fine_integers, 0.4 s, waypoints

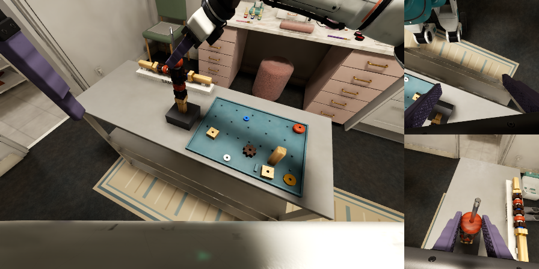R 585 83 1016, 23 63 -74, 94 -35 0, 42. L 300 270 1084, 0 0 -100, -11 99 0, 128. Camera 142 0 1258, 57 0 -82, 0 -100 0
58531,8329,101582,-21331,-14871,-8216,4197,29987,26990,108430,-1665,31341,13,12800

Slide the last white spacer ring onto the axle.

58293,7681,101637,-21337,-14875,-8218,5297,29966,26997,108412,-1666,31342,15,12800
